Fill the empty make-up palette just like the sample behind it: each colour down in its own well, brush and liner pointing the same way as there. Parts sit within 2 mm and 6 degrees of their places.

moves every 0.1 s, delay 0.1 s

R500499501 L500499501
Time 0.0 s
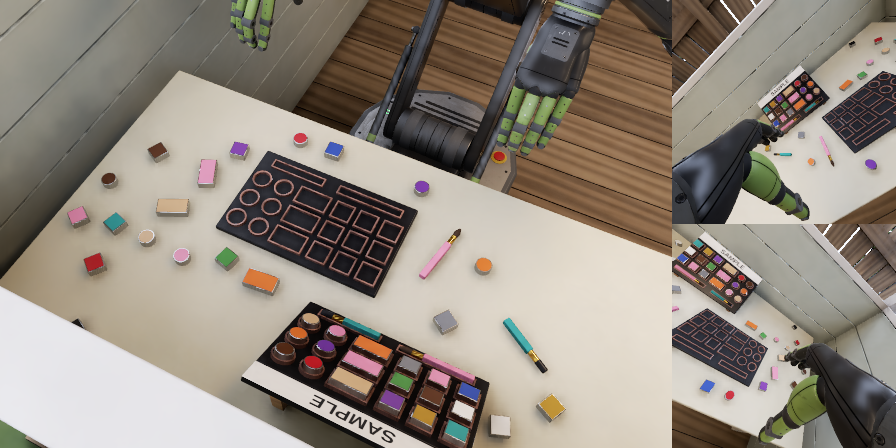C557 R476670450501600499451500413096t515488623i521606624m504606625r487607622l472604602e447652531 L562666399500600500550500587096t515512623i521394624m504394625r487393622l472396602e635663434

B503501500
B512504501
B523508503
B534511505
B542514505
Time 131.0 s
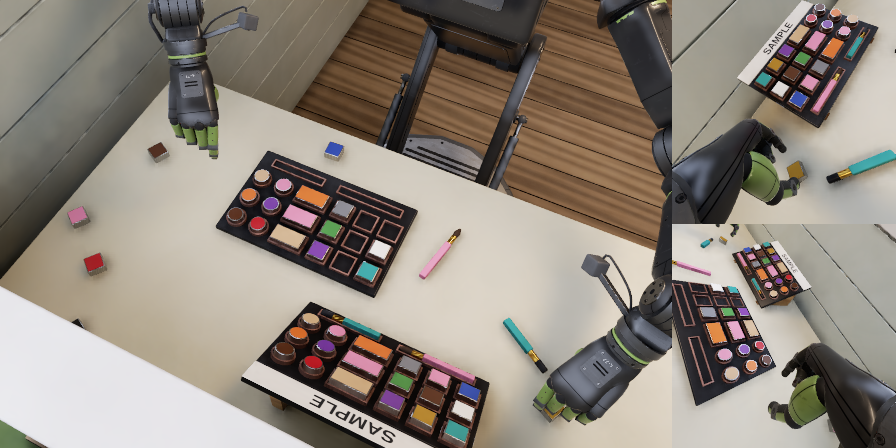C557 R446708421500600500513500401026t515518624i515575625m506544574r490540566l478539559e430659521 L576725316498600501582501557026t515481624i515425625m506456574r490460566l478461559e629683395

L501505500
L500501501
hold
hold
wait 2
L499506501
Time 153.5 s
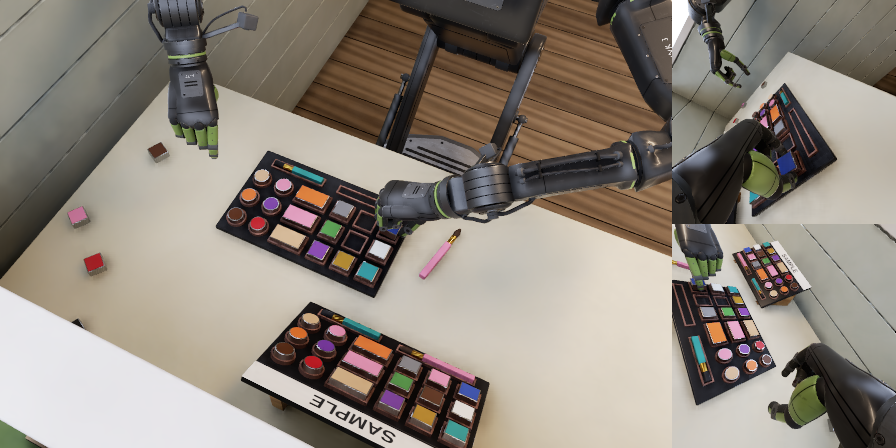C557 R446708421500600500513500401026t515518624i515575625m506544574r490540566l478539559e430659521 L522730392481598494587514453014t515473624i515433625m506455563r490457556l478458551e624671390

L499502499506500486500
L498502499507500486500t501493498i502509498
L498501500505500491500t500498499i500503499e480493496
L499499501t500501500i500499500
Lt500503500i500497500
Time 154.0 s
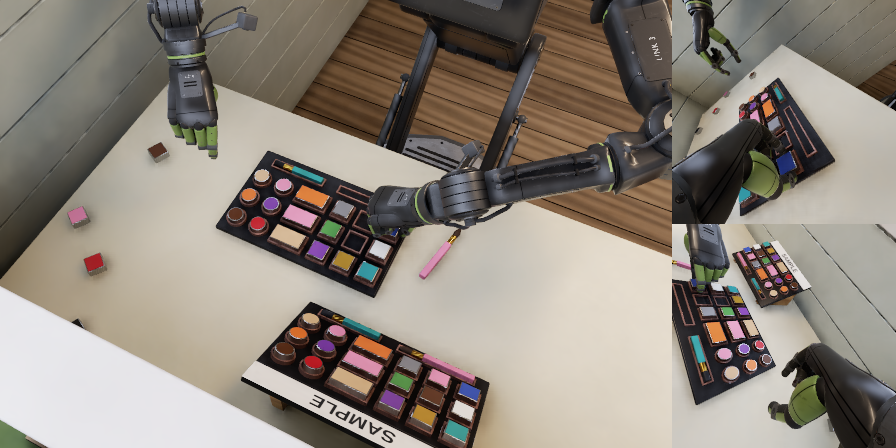C557 R446709421500600500513500401026t515518624i515575625m506544574r490540566l478539559e430659521 L521731392501600503589500454014t515473624i515432626m506455563r490457556l478458551e614668388

Lt500505500i500495500
Lt500506500i500495500m500501505r500502504l501502502
Li500498500m500502507r500501504l500501503
Lm500502507r500502507l501502506
Lt501500500m500500506l500501503
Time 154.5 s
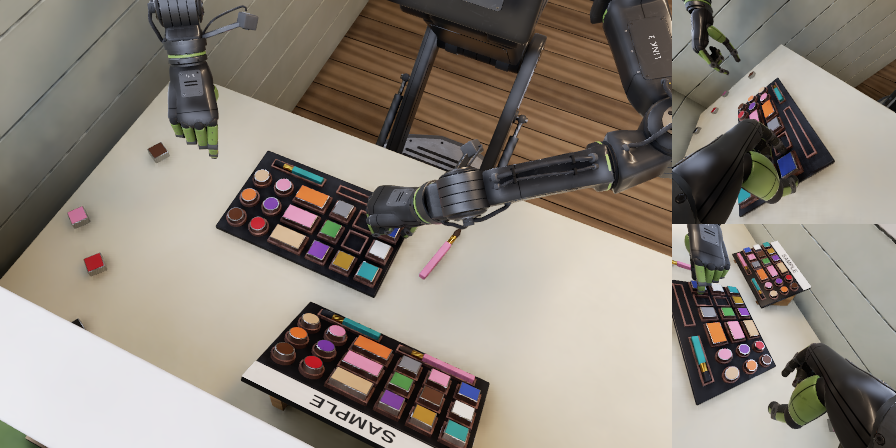C557 R446708422500600500513500401026t515518624i515575625m506544574r490540566l478539559e430660521 L521731392501600503589500454022t514479624i515427625m506456567r490459559l478459553e613667387

L501499500m500500504r500500504
Li501500500r500500502l500500502
L502496500m500500502r500500502
L502493500r500500502
L501489500l500500502
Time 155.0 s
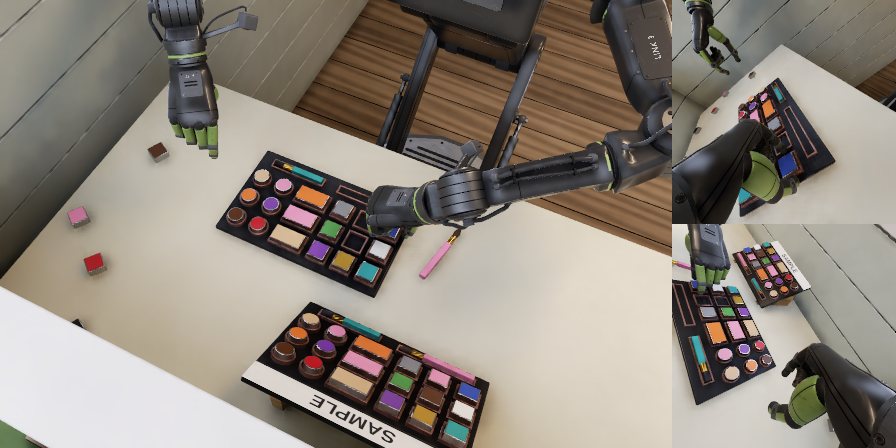C557 R446708422500600500513500401026t515518624i515575625m506544574r490540566l478539559e430660521 L521731392501600503589500454022t515479624i515427625m506457573r490460564l478460557e613667387

L501486501r500500501
L506484499500502500500t500496500i499505500l501501501
L513483495500504500500
L524487490499506501500t500496500i500505500
L535494484498509501500t500496500i500504500
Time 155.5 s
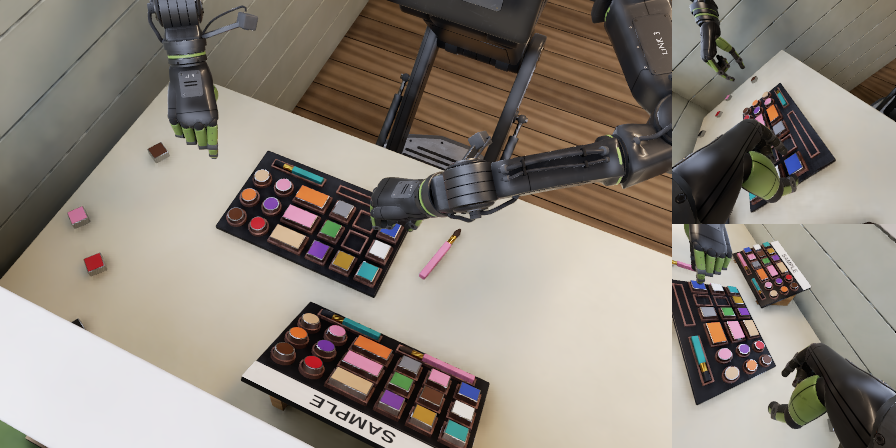C557 R446708422500600500513500401026t515518624i515575625m506544574r490540566l478539559e430660521 L523724391501600503587500451018t515476624i515430626m506457574r490460566l479461559e616664387

L540502482499510501500t500499500
L537508483499509501500t500495499i501507498m500500499r500500498l500500499e520503505
L529512488499507500500t500499500i500503499m499500500r499500500l500500501
L518512492499505500500t500495499i501506499m500500499r500500499l500500499
L510510496500503500500t500501500i500499500m500500501r500500501l500500501
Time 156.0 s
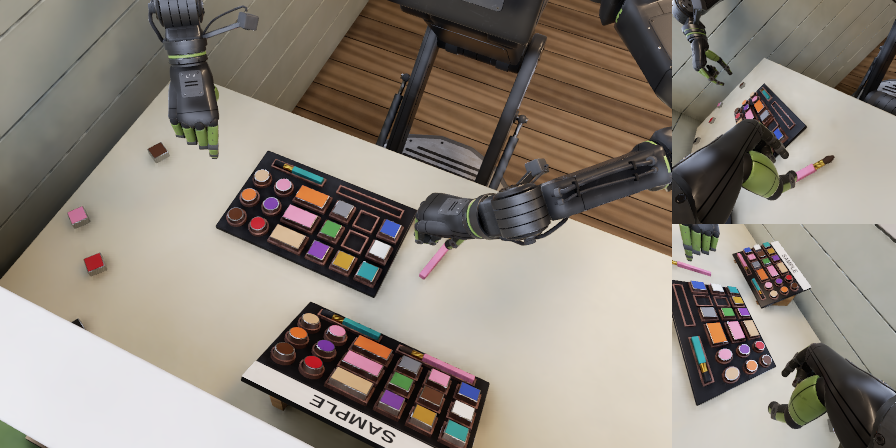C557 R446708421500600500513500401026t515518624i515575625m506544574r490540566l478539559e430660521 L541725382500600500579500438009t515471624i516437624m506457574r490460565l479461559e628665390

L504506499t500496499i500503499m500500499r500500499l500500499
L502503500t500502501i499495501m500500501r500500501l500500501
Li499496501
hold
hold
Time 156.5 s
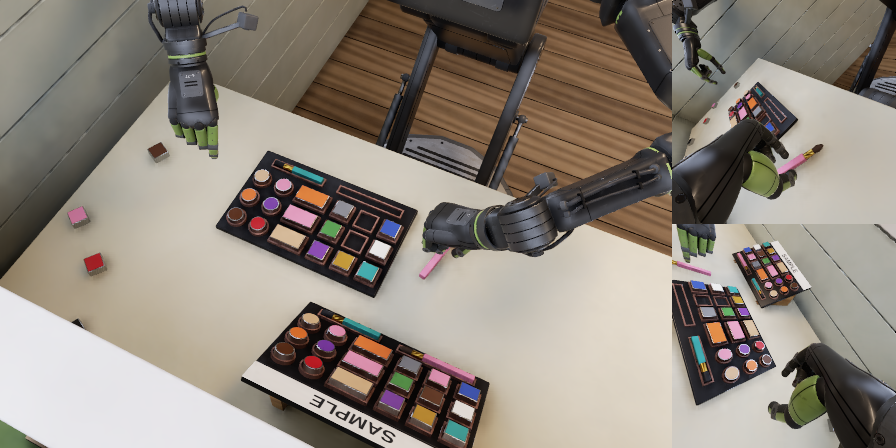C557 R446708421500600500513500401026t515518624i515575625m506544574r490540566l478539559e430660521 L543729381500600500577500436010t515471624i515436625m506457574r490460566l479461559e628667390

L497502501
L494506500
L494509500500500499500
L497509500t500494500i500504500
L499508501
